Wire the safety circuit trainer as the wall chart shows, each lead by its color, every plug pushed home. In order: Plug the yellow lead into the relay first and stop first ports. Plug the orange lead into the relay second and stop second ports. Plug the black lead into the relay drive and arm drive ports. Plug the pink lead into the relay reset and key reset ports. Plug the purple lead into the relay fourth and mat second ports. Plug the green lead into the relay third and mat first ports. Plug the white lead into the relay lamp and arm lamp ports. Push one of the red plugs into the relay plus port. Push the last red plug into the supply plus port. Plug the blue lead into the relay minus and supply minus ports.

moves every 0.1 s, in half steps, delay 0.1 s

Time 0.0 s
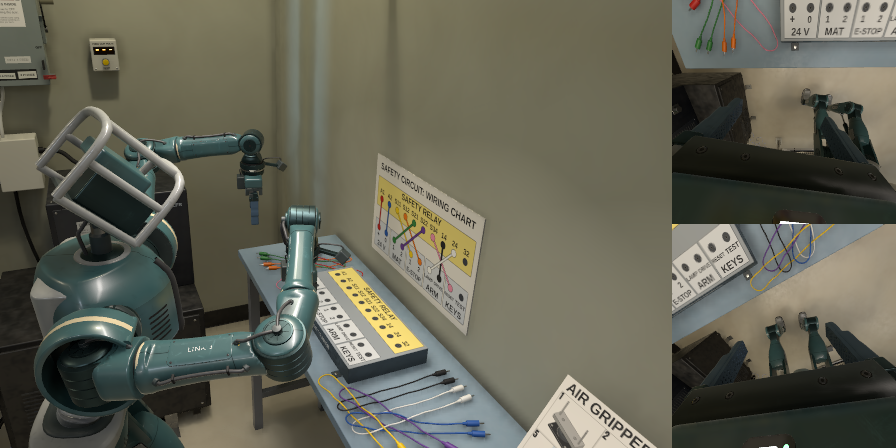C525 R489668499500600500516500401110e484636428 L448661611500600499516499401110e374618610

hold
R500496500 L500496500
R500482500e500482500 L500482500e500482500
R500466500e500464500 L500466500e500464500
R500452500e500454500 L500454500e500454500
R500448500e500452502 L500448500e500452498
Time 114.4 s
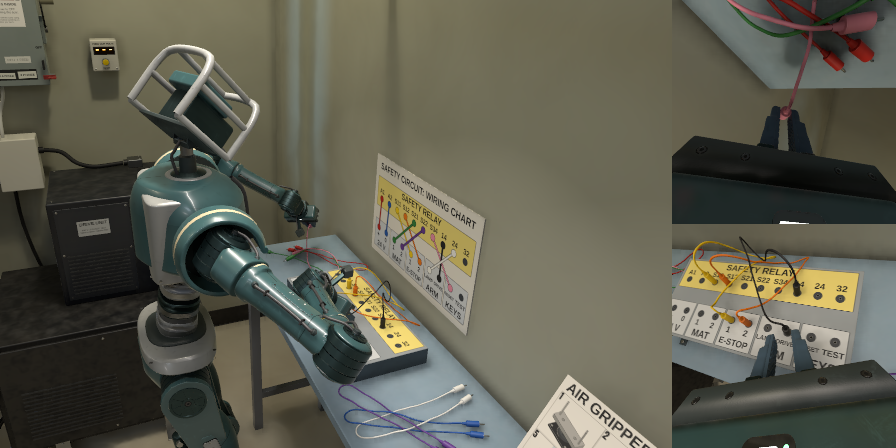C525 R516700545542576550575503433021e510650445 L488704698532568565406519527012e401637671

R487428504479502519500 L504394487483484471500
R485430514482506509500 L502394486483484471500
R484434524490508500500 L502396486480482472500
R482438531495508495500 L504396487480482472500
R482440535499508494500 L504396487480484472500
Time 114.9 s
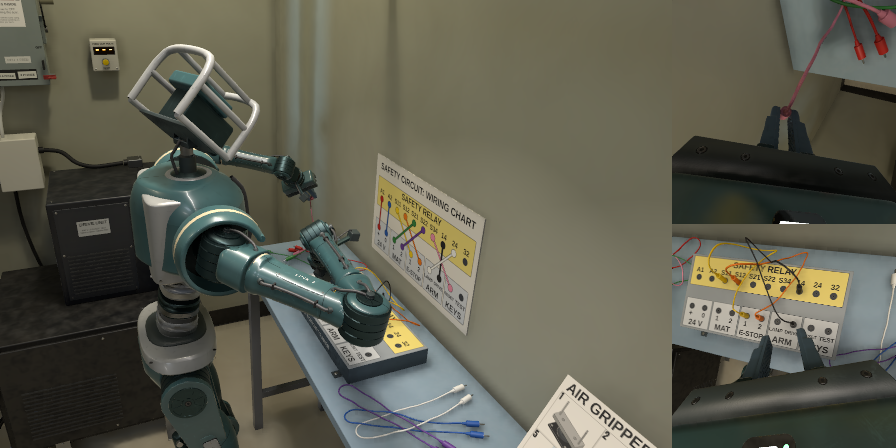C525 R512681548533587536572502430035e519639457 L488676695541569560412546507012e391630670

R481438537503506492500e527466566 L502396486480484472500
R482440535508504491500 L502396488480484474500e494484497
R482444531510502492500 L504394487478484474500e502482498
R488458524507500495500 L504394487478482474500e506480499
R491476517504500499500 L504398487478482474500
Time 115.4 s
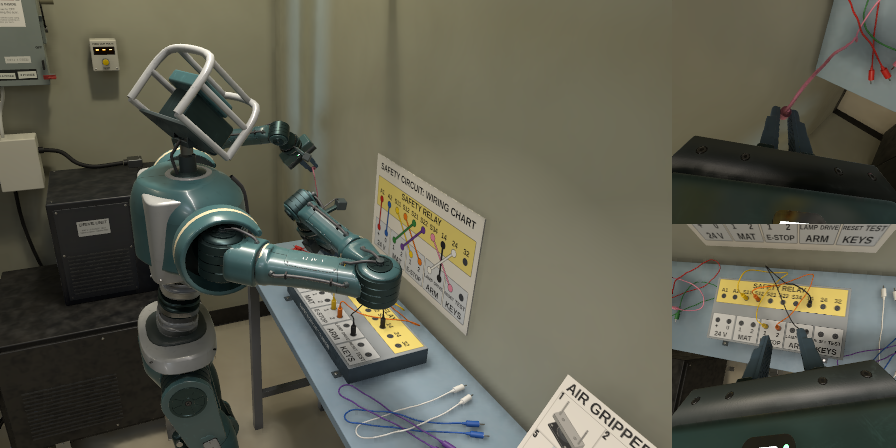C525 R507665557541583538568500427035e525631474 L489647691549568554427566483012e388626670

R497488508502500498500 L504396487478484474500
R498496502 L502396486478484476500
L503394484478484476500
R500500500 L505394485476484476500
L504394487476484476500
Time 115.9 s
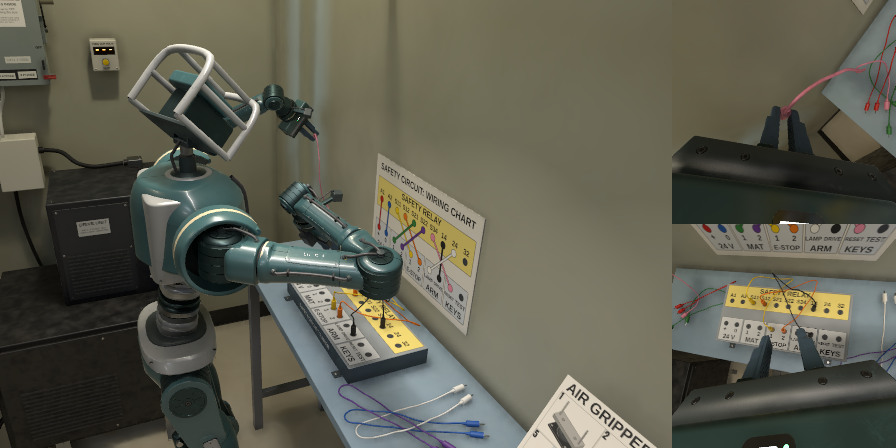C525 R506661559542582539568500427035e526629477 L490619687557567548448574458012e394621671

L504394487476484476500e537464498
L504396487475484478500e539456495
L502396486475484478500
L505394485473484477500
L505394485473484477500
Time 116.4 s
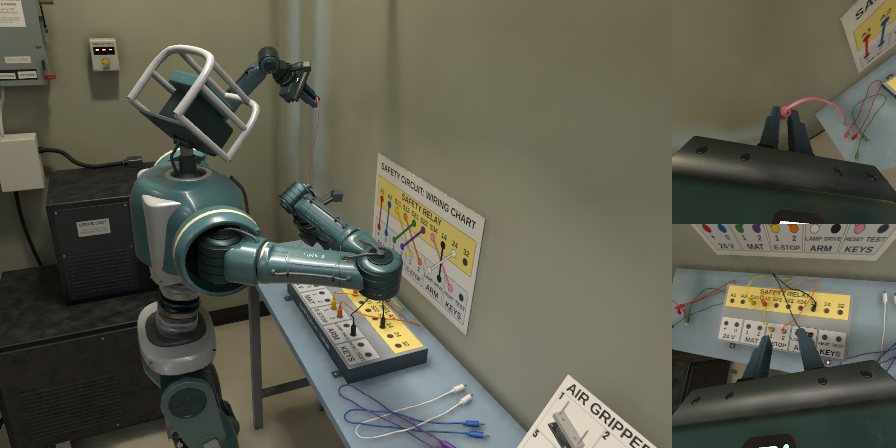C525 R506661559542582539568500427035e526629477 L491591683565564541472570435012e405612670

L504396487473486477500
L504396487473486479500
L504398487475486479500
L504404487477486480500e530436467
L502416488481488482500
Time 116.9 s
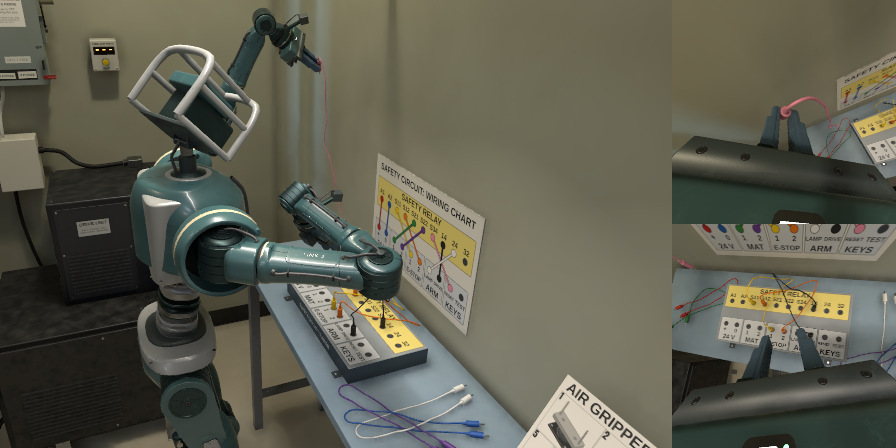C525 R506661559542582539568500427035e526629477 L492562679572560534494554416012e418596664

L502432490484490487500
L501452494488492490500
L503470496491496492500
L500486498497498495500
hold
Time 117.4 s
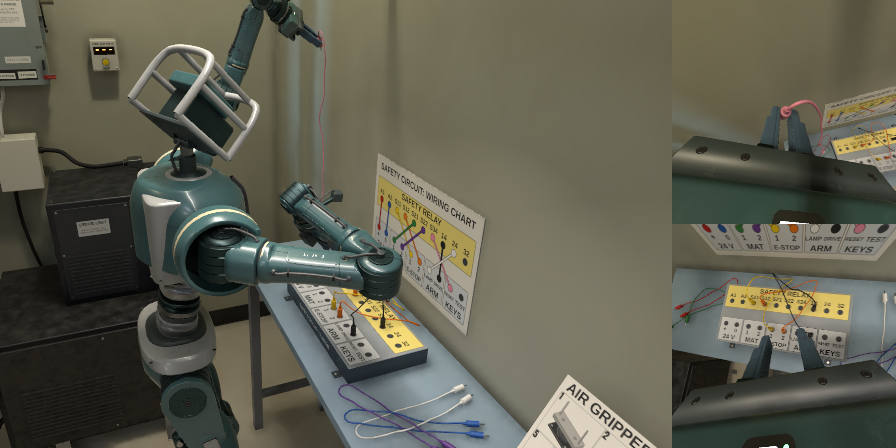C525 R506661559542582539568500427035e526629477 L492546677576557532507542409012e422585656

hold
hold
hold
hold
hold
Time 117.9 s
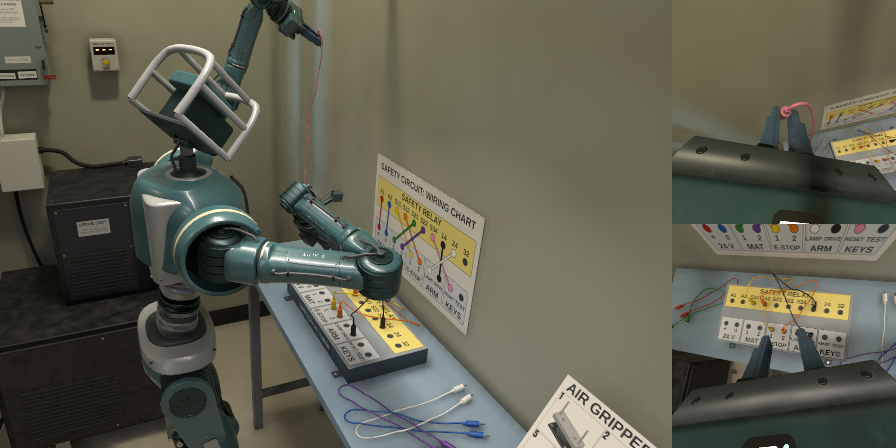C525 R506661559542582539568500427035e526629477 L492546677576556532508541409012e422585656

L503500492498500500500
L505500483498502500500
L507498469496502499500
L507500459496502499500
L509500447494504499500
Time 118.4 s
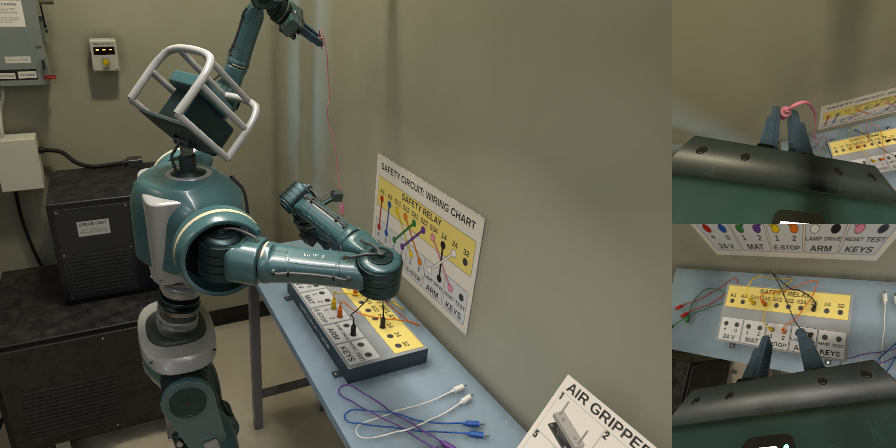C525 R506661559542582539568500427035e526629477 L493546673577557531507540409012e423585656

L513500435492504499500
L516500421490506498500e512494492
L518502410490506498500e506488491
L519500400490506498500e504484487
L520500394488506498500e515484482
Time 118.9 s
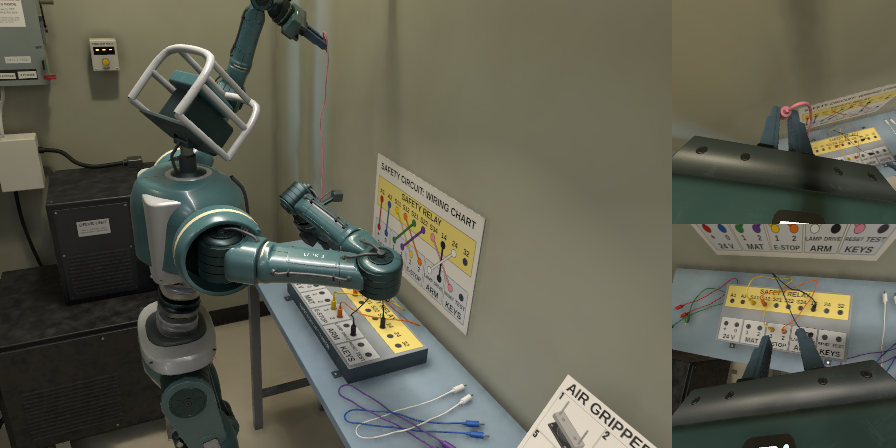C525 R506661559542582539568500427035e526629477 L497546655578557524504533406012e426583654

L521500388486508498500e516482478
L523502388486508498500e512478476
L521500390486508498500e517478472
L521500390489508496500
L521500390489508496500
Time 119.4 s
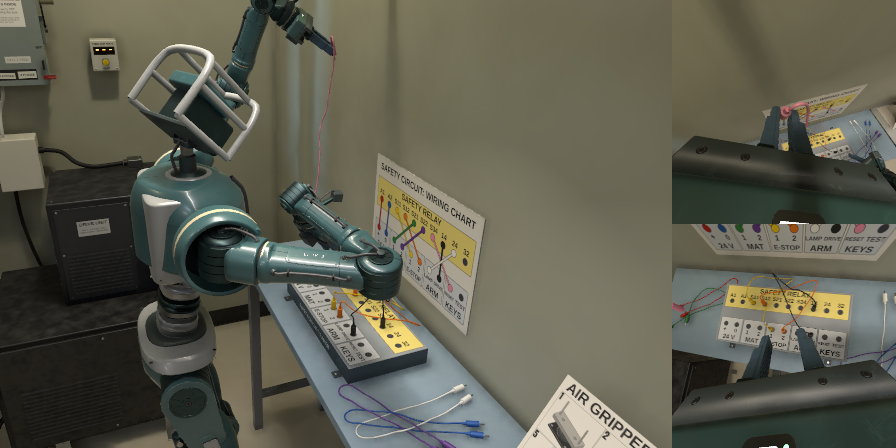C525 R506661559542582539568500427035e526629477 L502546625581558512499522402012e430578648

L523502388486506498500
L523500388486506498500
L521500390489508496500e528480458
L519500400489508496500
L516500407490506498500
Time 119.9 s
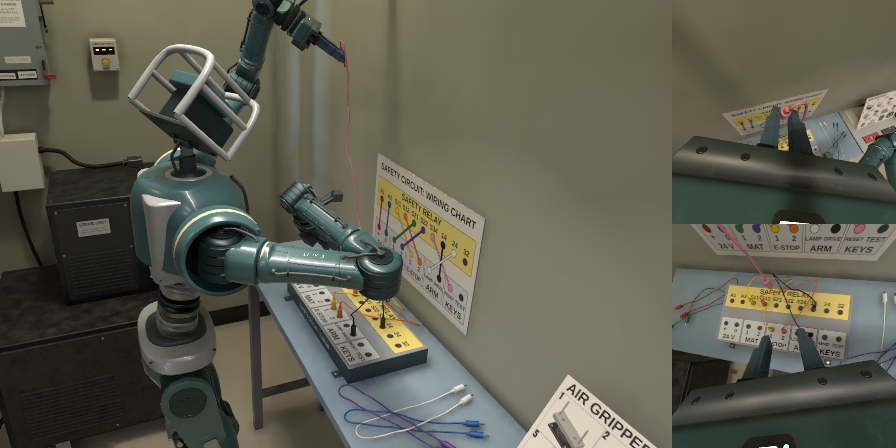C525 R506661559542582539568500427035e526629477 L508547595583556501493511401012e439573638

L516500420490504498500
L515500427492504497500
L512500441492504497500
L508500455494504499500
L505500468
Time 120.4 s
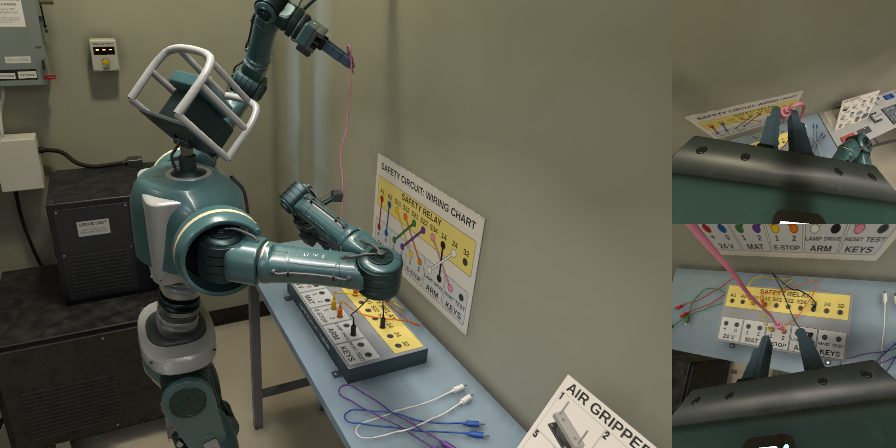C525 R506661559542582539568500427035e526629477 L512547574584555493489503401012e445570627

L504500478498502500500
L502500490
hold
hold
L502500500
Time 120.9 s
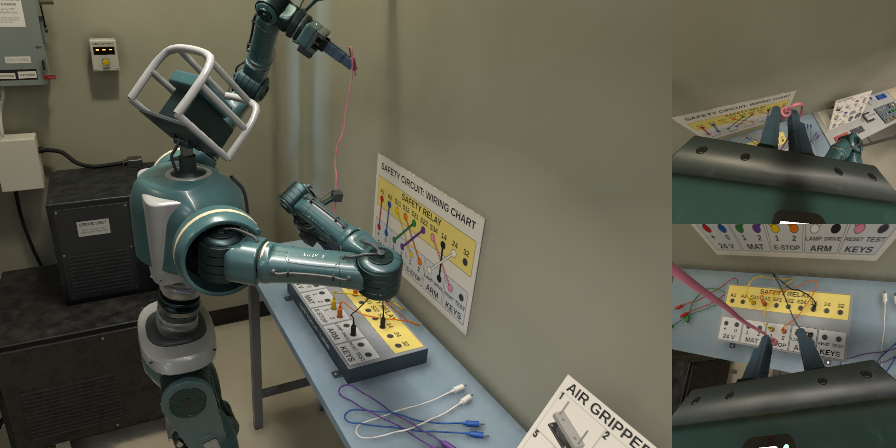C525 R506661559542582539568500427035e526629477 L513547569583554490488501401012e446570625

hold
hold
hold
hold
hold
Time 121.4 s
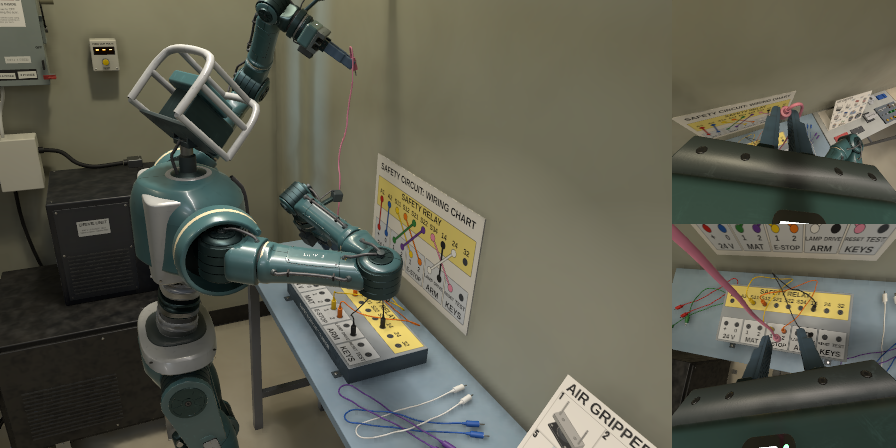C525 R506661559542582539568500427035e526629477 L513547569583554490488501401012e446570625

hold
hold
hold
hold
hold
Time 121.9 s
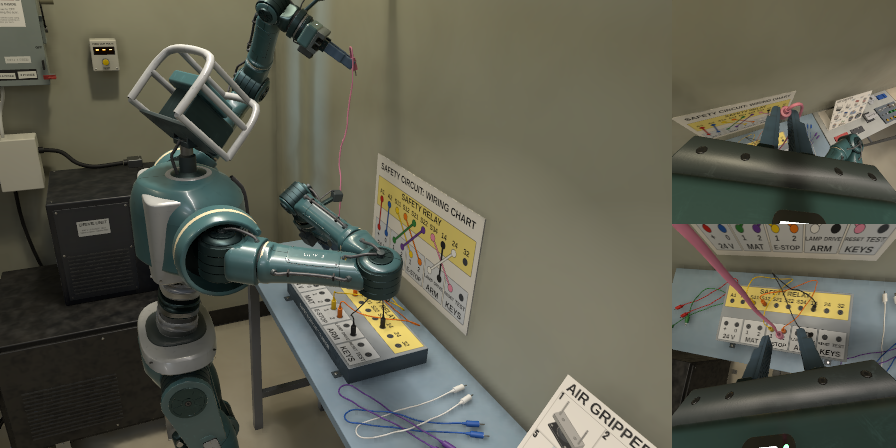C525 R506661559542582539568500427035e526629477 L513547569583554490488501401012e446570625

hold
hold
hold
hold
hold
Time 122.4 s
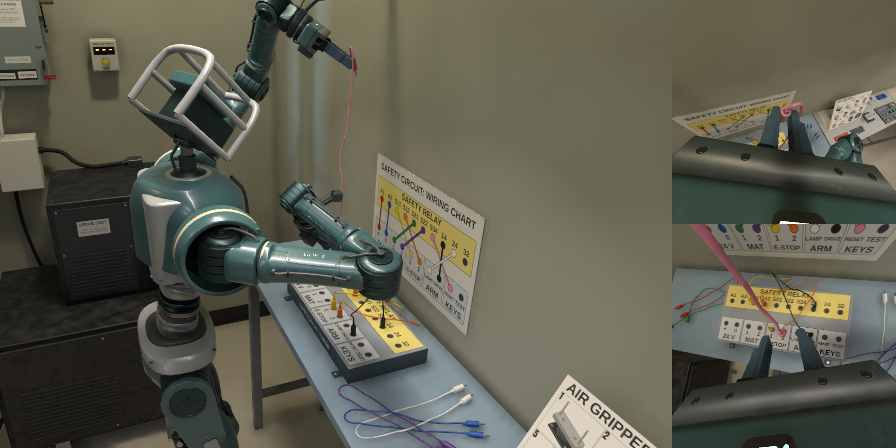C525 R506661559542582539568500427035e526629477 L513547569583554490488501401012e446570625

hold
hold
hold
hold
hold
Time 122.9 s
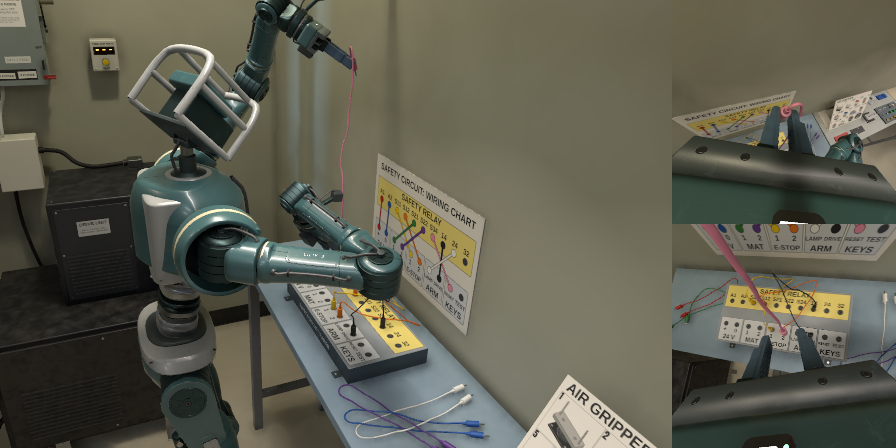C525 R506661559542582539568500427035e526629477 L513547569583554490488501401012e446570625

hold
hold
hold
hold
hold
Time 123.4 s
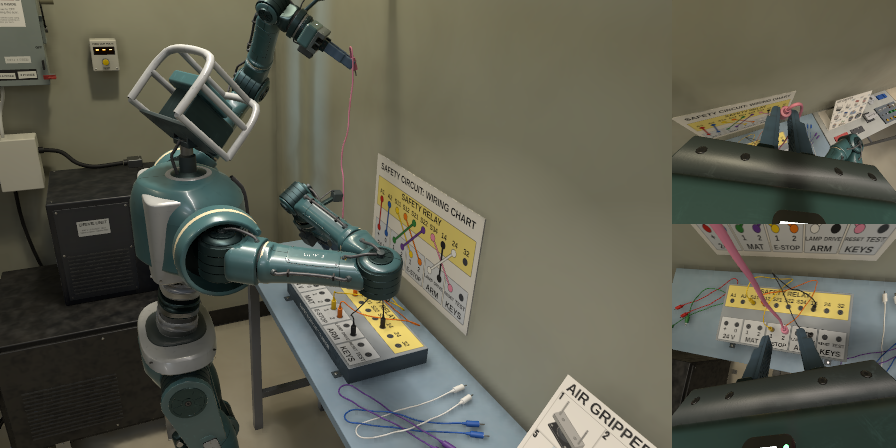C525 R506661559542582539568500427035e526629477 L513547569583554490488501401012e446570625

hold
hold
hold
hold
hold
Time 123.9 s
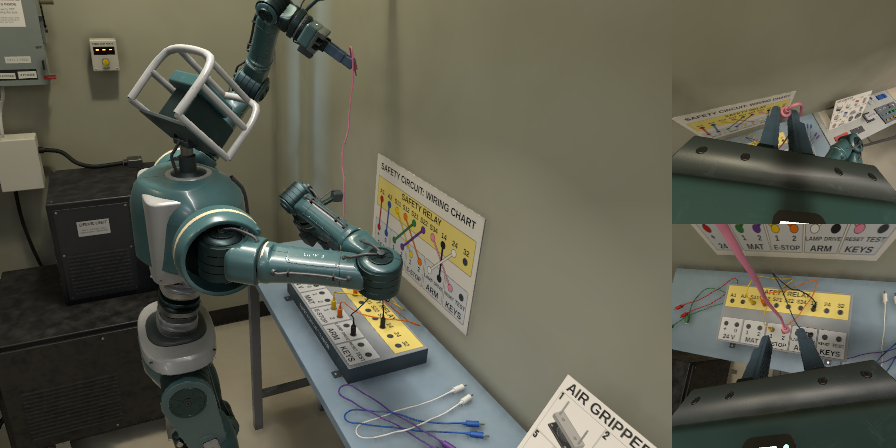C525 R506661559542582539568500427035e526629477 L513547569583554490488501401012e446570625

hold
hold
hold
hold
R506514503
R513530506
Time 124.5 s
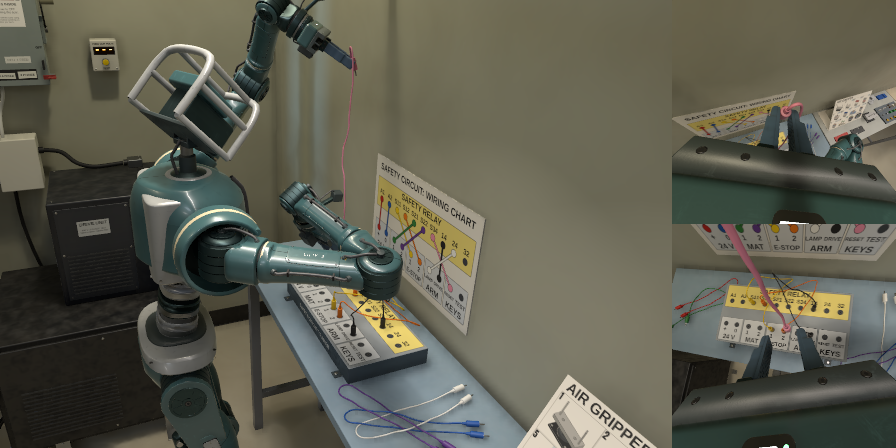C525 R506662559542582539568500427035e526629477 L513547569583554490488501401012e446570625

R519544509500502500500
R522552512 L500500500
R522552514
R520548516
R516538513
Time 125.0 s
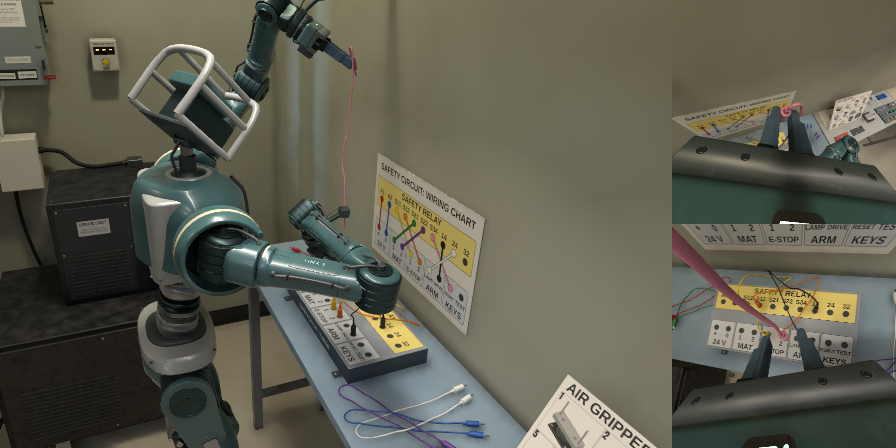C525 R511674562542582539568500426035e525636476 L513547569583554490488501401012e446570625

R511526508
R506512503
R502504500
hold
R500500500
R500500500500500500464
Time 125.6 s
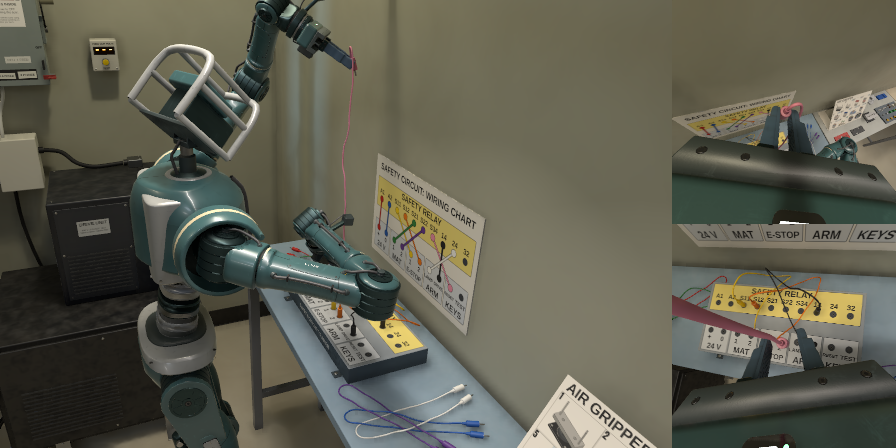C525 R513679564542582539568500426035e525640476 L513547569583554490488501401012e446570625

R500500502
hold
R500500502
hold
hold
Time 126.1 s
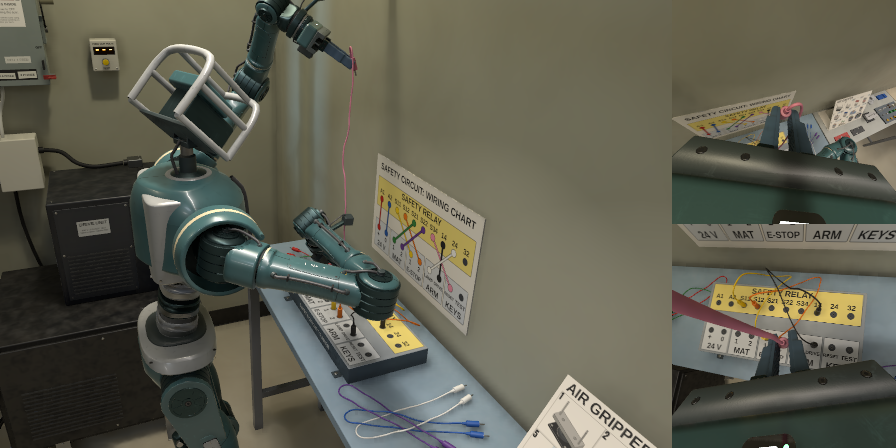C525 R513679564542582539568500427013e525640476 L513547569583554490488501401012e446570625

R500510498 L505514507
R501522494 L511530518500502502500
R502540490 L521552532499504506500e505530541
R502552488 L527572543501506508500
R501560492 L532584550502506511500
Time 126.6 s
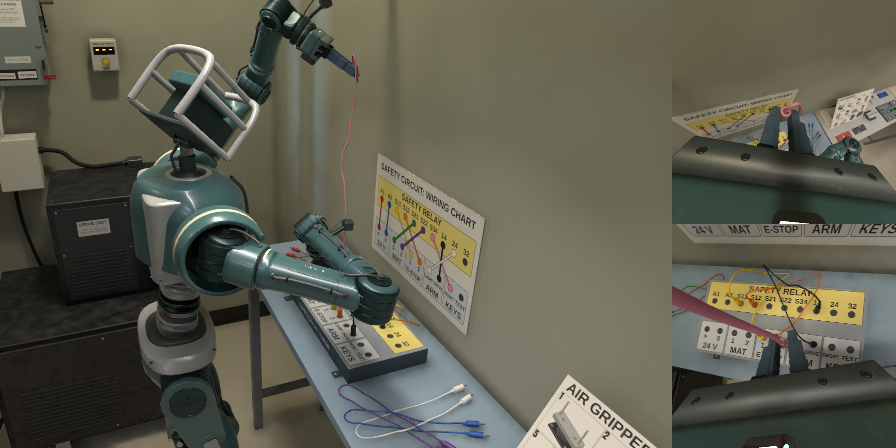C525 R514684563542582539568500426012e524643474 L515553573582556489487501401012e447573630

R503560496e492524488 L534588552500506510500
R504560499 L536590553500506510500
R504556501 L534590552502506511500
R506552501 L534590552502506511500
R510546504 L534588552500506510500
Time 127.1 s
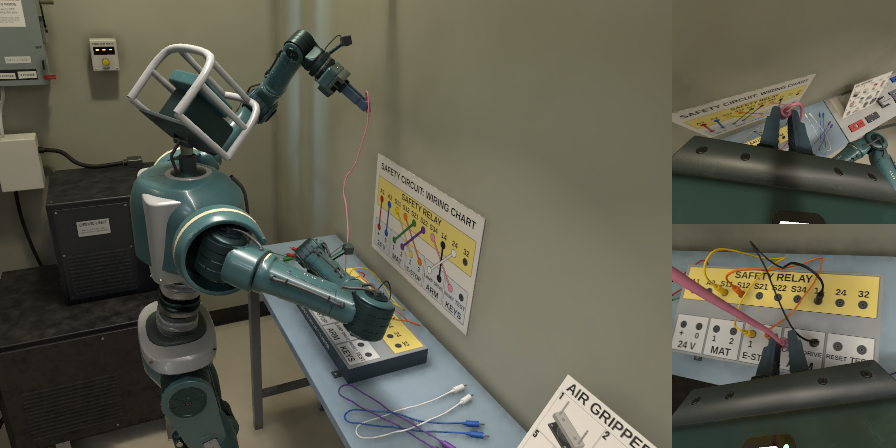C525 R514700562542582539568500426012e522650472 L524577586576563485481500402012e450589644

R517532507 L534588552500506510500e492554537
R524518512 L534590552503506509500
R530510513 L533590554503506509500
R534506514 L534588552500504510500
R538506515e505490507 L532588550500504510500
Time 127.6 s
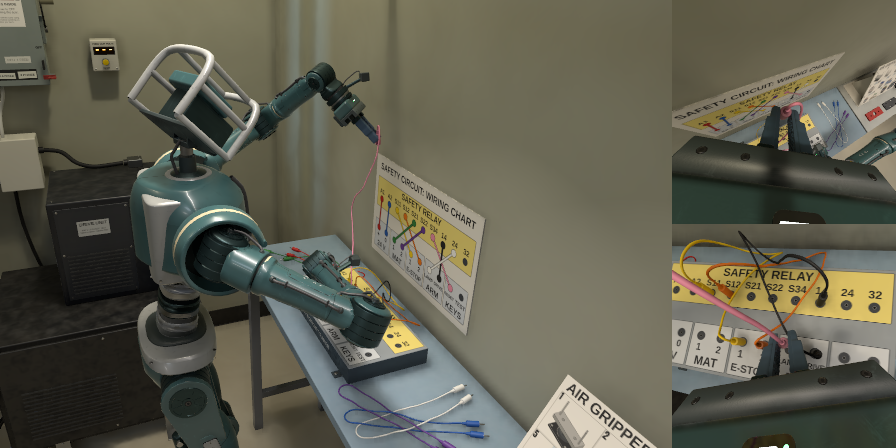C525 R520708564542582539568500427012e521654472 L533601601569570482475500403012e449605654

R538510515 L528592547503506509500
R538512515 L524596539503506509500
R536510516 L517602529501506508500
R534506514 L511604518500506510500e490540512
R530502513 L506606511500506510500
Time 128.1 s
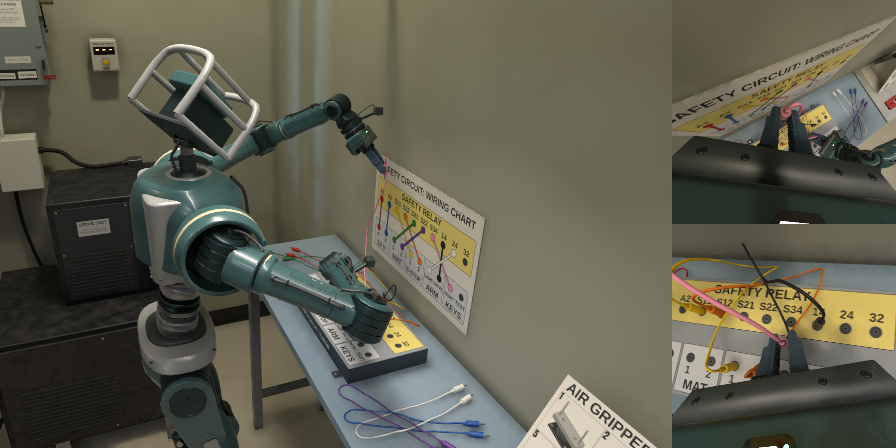C525 R530710568542582539568500427012e521653474 L541627612562575479470498405012e448618658

R529500511 L505606509503506509500
R527500511 L505608509503506509500
R521500510 L505610509500506510500
R513500506 L505608509500506510500
L505604509501506508500
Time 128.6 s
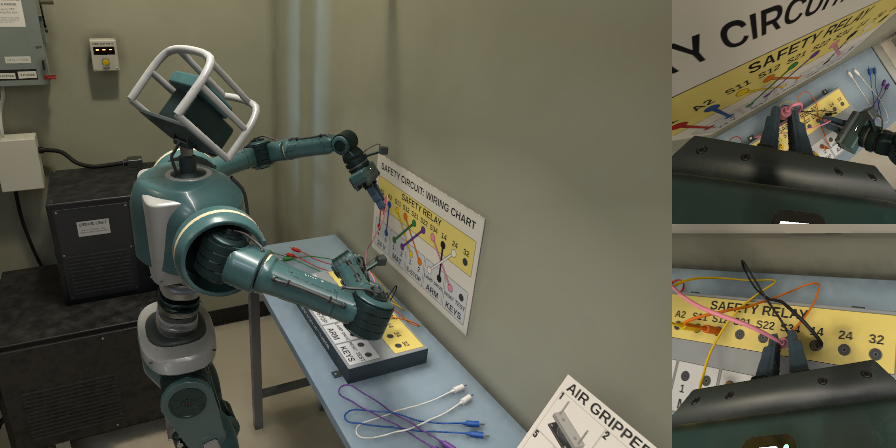C525 R537711571542582539568500427012e522652476 L542656615554581476465496407012e447630660

L505594507501504508500e503532494
R500500500 L503572507501504506500e505518495
L501546504501502504500e503512496
L500522502e500510498
hold
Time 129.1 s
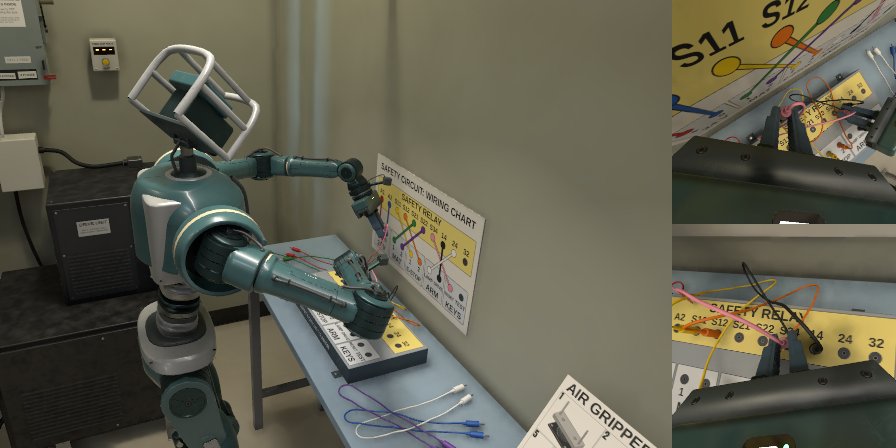C525 R538711572542582539568500427012e522652477 L543678616547584474461494408012e447638658

hold
L500500500
hold
hold
hold
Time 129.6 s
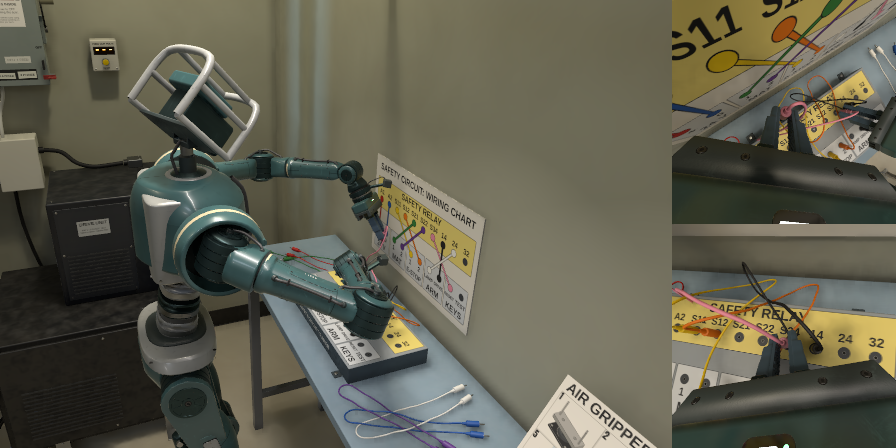C525 R538711572542582539568500427012e522652477 L543679616547585475461494408012e447639658

hold
hold
hold
hold
hold
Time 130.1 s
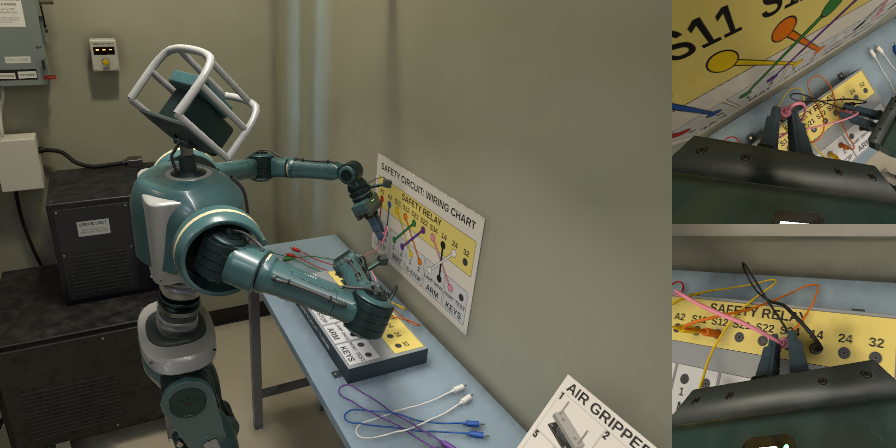C525 R538711572542582539568500427012e522652477 L543679616547585475461494408012e447639658

hold
hold
hold
R501504508
R501506518
R500506524
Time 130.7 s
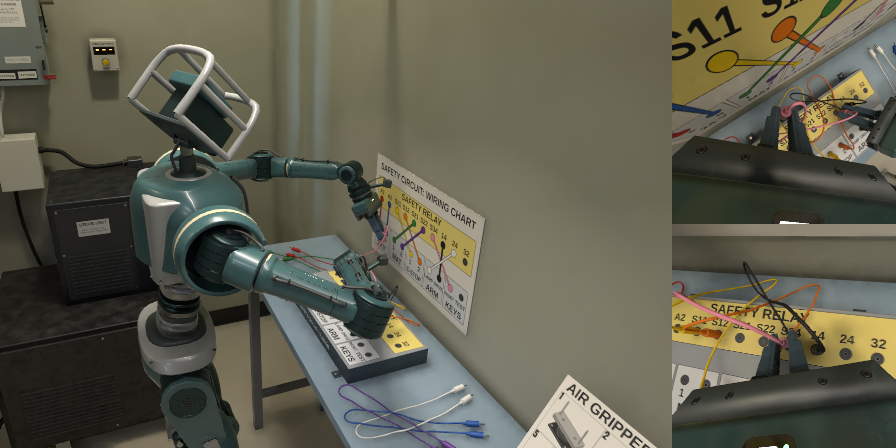C525 R538711573542582539568500427012e522652477 L543678616547585475461494408012e447639658

R500504524e504498525
R499502516
R499498504
R499496480
R501494462
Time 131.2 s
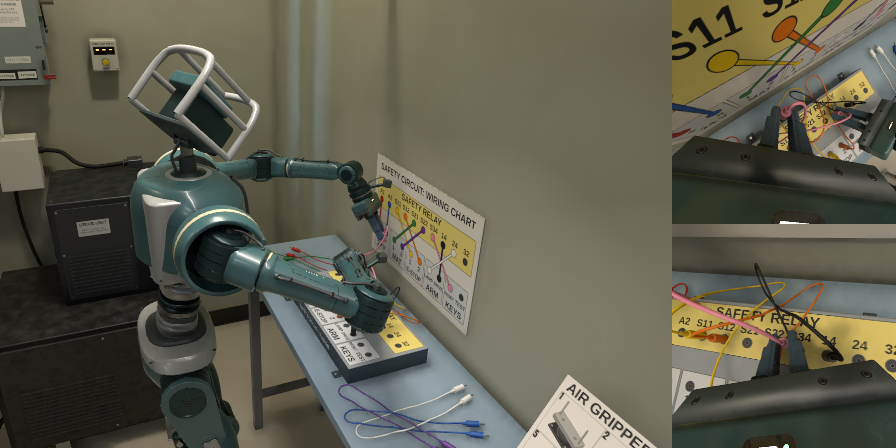C525 R538712576542582539568500427012e523652482 L543679616547585475461494408012e447639658

R501496470
R500498490
hold
hold
hold
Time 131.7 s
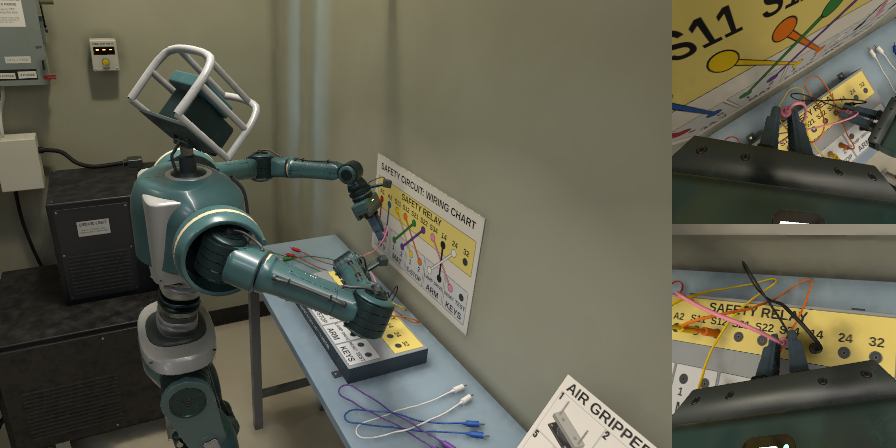C525 R538711571542582539568500427012e522652477 L543679616547585475461494408012e447639658

R508506510
R516512523
R518510536
R520504540
R513502541500500500500
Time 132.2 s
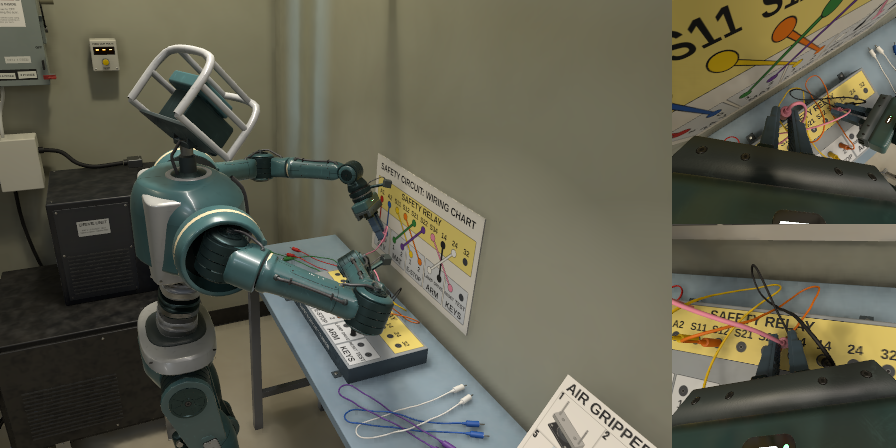C525 R541713577542582539568500427012e522653481 L543679616547585475461494408012e447639658

R508500538
R502500525
R499498506
R492496474e502490474
R485494447
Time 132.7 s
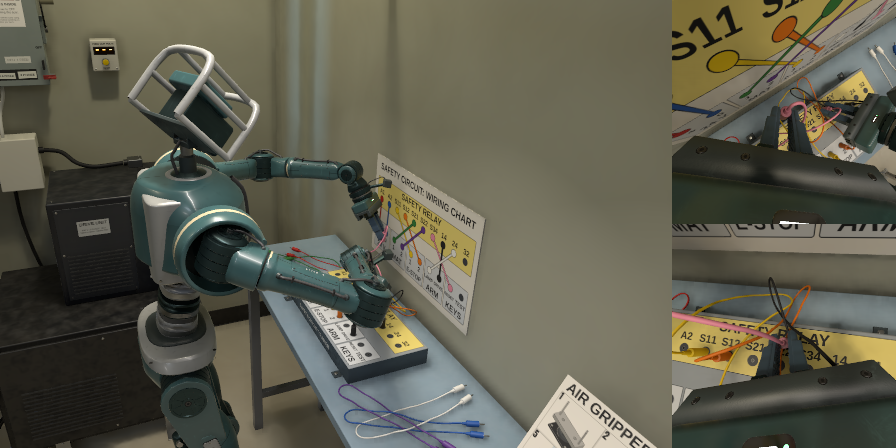C525 R542713583542582539568500427012e523653488 L543679616547585475461494408012e447639658

R480492440
R478492452
R486494473
hold
hold
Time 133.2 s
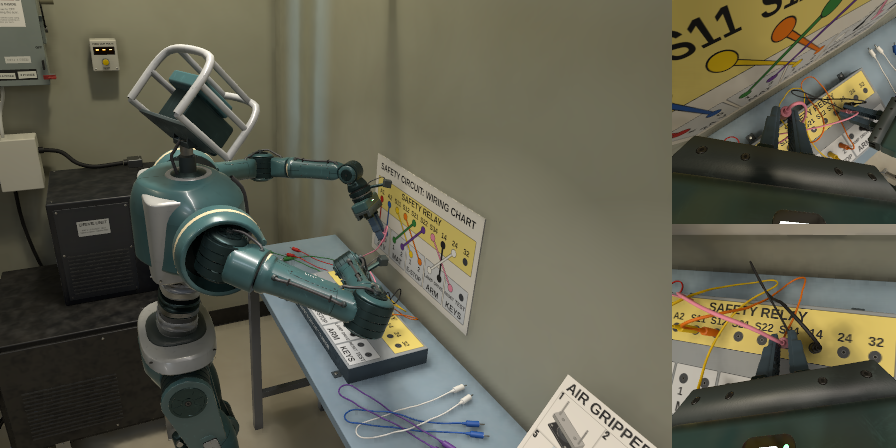C525 R538711571542582539568500427012e522652476 L543679616547585475461494408012e447639658

hold
hold
R500504498514500502500
R501508496526500504500
R501510494520500503500
R500508498
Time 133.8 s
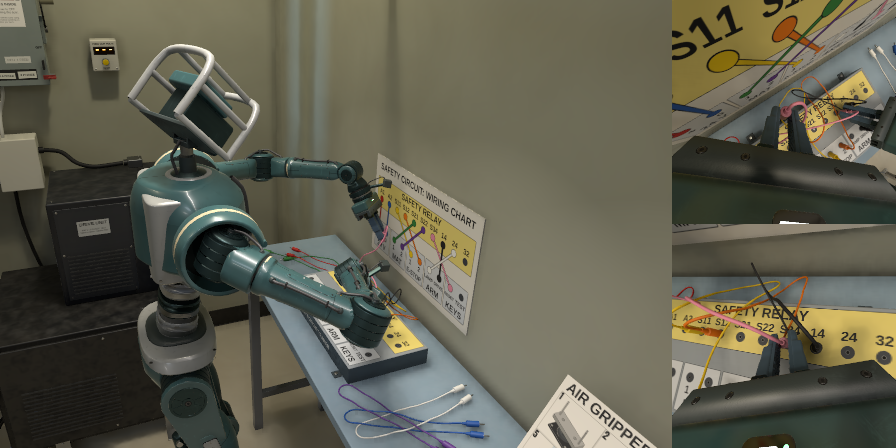C525 R538713571540578548568510427012e521654472 L543678616547584475461494408012e447639658

R500508502
R500510500498500500500
R500508500492500499500
R500504502486500498500
R499504504484500497500
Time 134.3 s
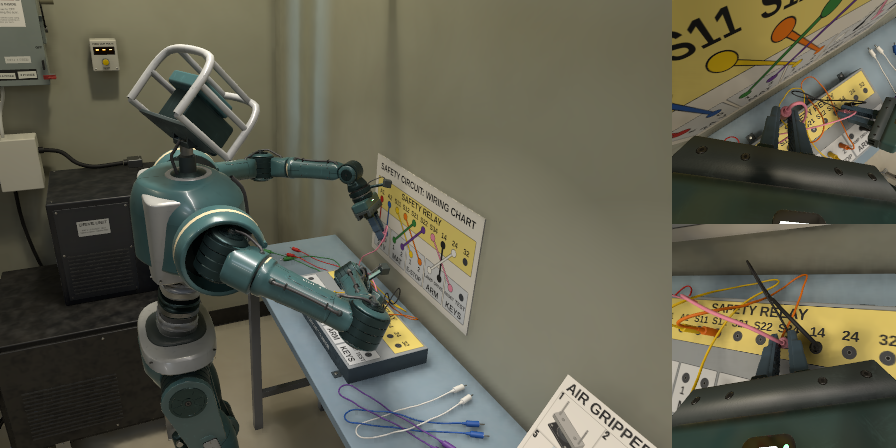C525 R538714571541579546568507427012e520655472 L543678616547585475461494408012e447639658

R499506504486500498500
R500504502492500499500
hold
hold
R500512500e502498502
R500522500
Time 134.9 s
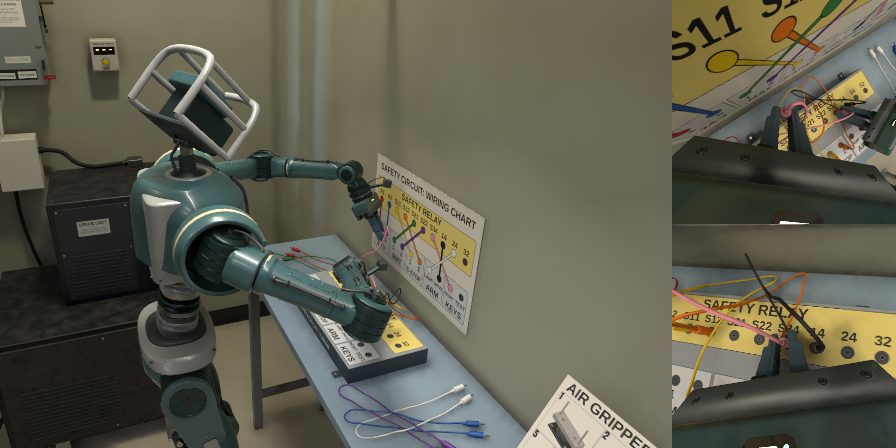C525 R538715571542582539568500427012e521654477 L543678616547585475461494408012e447639658

R498526500
R498528500
R498526500
hold
hold
R498512498497500504515
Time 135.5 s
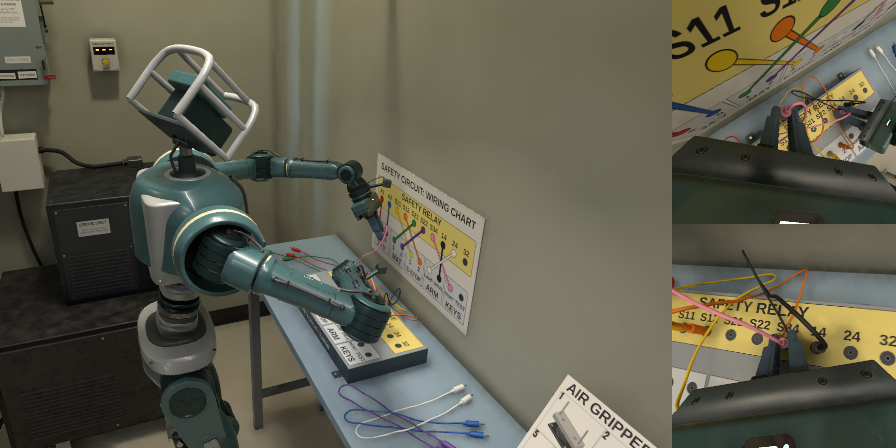C525 R538717571543581540568500426012e521655477 L543678616547584475461494408012e447639658

R498504498497500504509
R500498500
hold
hold
hold
R496492497 L507502485
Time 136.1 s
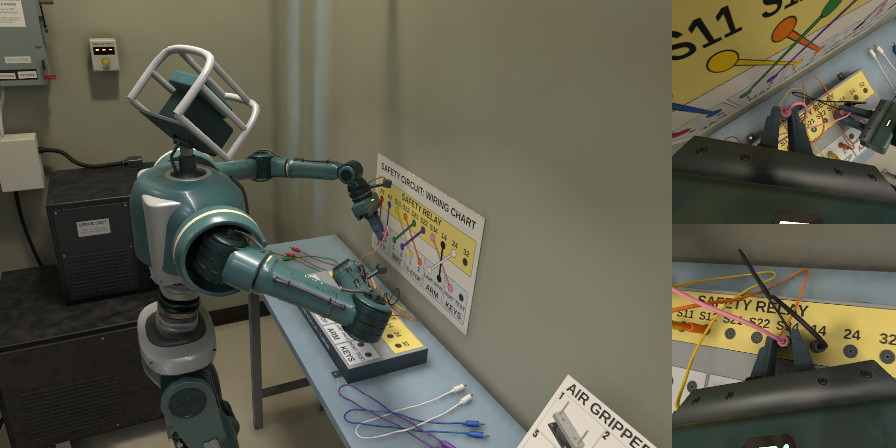C525 R537717571542582538568500426021e521654477 L543678616547585475461494408012e447639658

R491484492 L514506466500498498500
R486468485502500502500 L524512441501496496500
R483450483501500506500 L532516420501494496500
R482428485502498511500 L537518405501492496500
R484414485504498515500e508448475 L539518401501490496500e557504443
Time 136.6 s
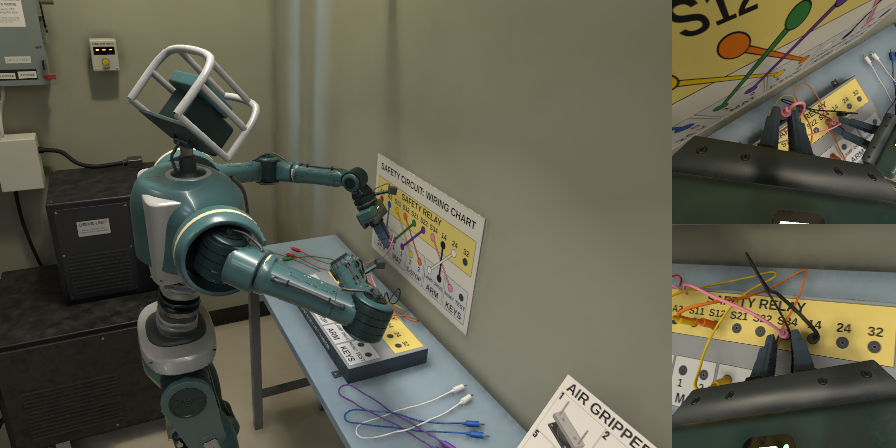C525 R534710568540583539568502426021e522651473 L548681605549584476464495407012e454640653

R487404482503498519500 L540518399501490496500e558502437
R491406472502498523500 L540516399501492494500e554504432
R498424451502498523500 L531518402501492494500
R504440428504500523500 L518514406501492494500
R505452410504500523500 L489510413501492496500
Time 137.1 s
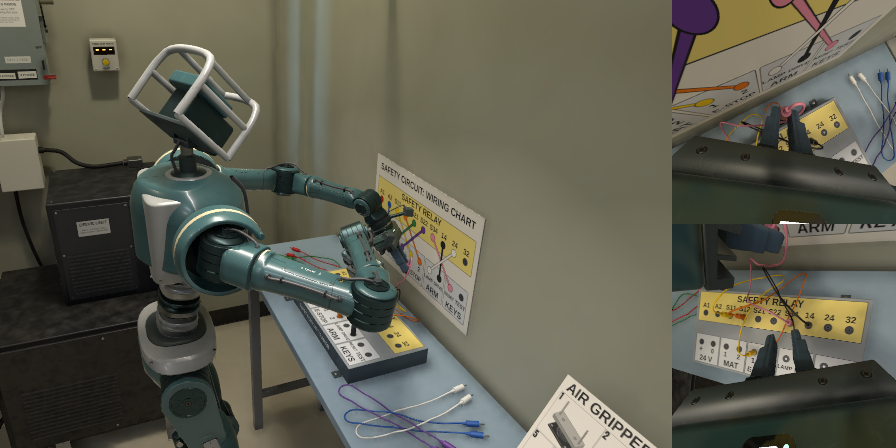C525 R532687561525587542567515428021e522638463 L558686578554582481472497404012e469642636

R507458402504498523500 L459504420501490496500
R507460400502498523500 L435502428501492496500
R509462398502498523500 L420500432501492496500e504504490
R511462398504498523500 L414498432499492496500e507504485
R510462396504500523500 L412498432501492496500e508510479
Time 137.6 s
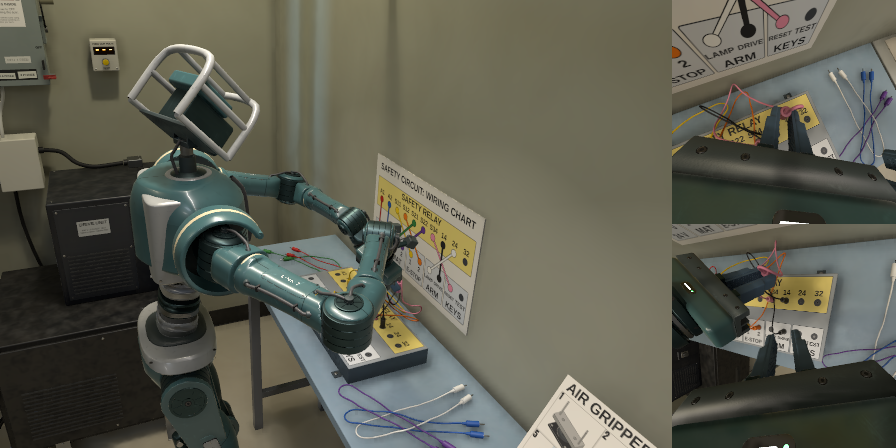C525 R533675535506589545563532429021e509632439 L546687557559580486479499402012e473645628

R509462398502500523500 L414500434500492498500e512512468
R509462398502498523500 L419504437500492498500e513512460
R509464402502498523500 L434518448501492496500e511518459
R510466408503498521500 L450534461501492496500
R508476430501498516500 L473554479501492496500
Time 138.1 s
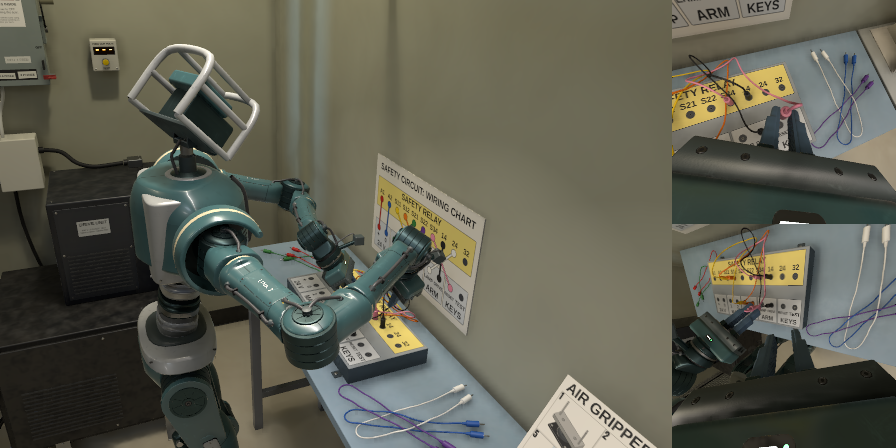C525 R536664508487586549555547431021e494628425 L524688540563577491487499401012e476648619

R506484454500500510500 L489570492500492498500
R502494478 L500574500500492498500
L504568503501494496500e490530488
R500500500 L509550506501496496500e493518495
L515534507e496510499
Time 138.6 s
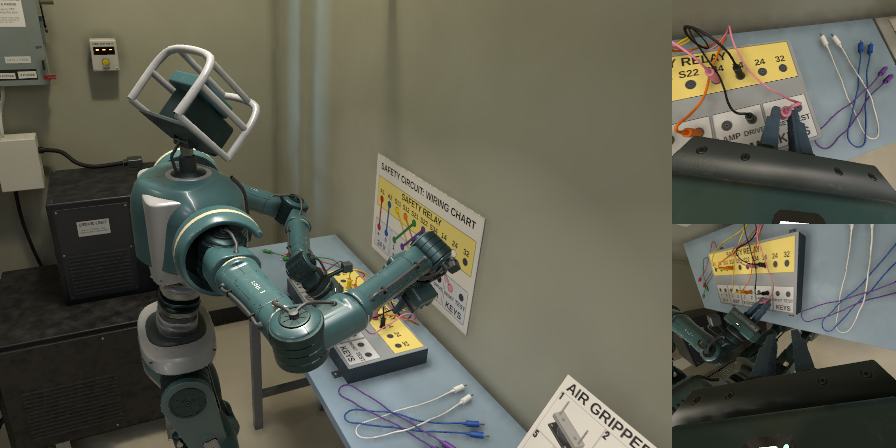C525 R537660497480585549552552432021e491628423 L521705537566575497495500400012e474658614

L513518506
L511508506
hold
hold
hold
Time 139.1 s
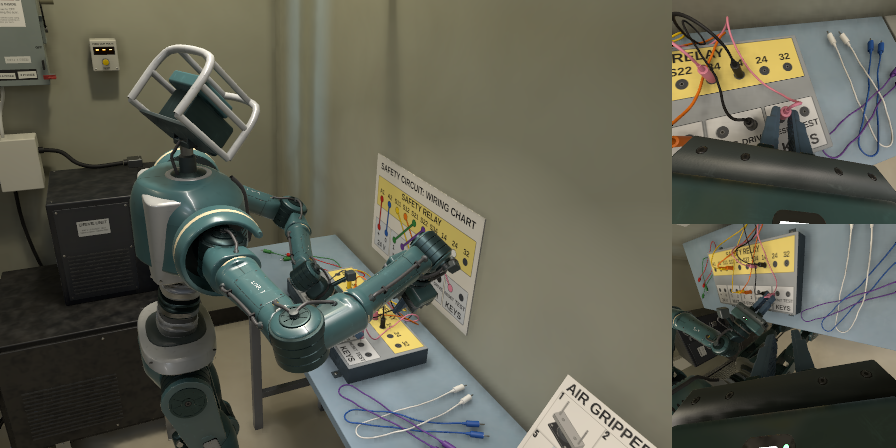C525 R537660497480585549552552432021e491628423 L524710539566575497495500400012e473659614

L502506502
L502512502
L502514502
L500512500
L500512500
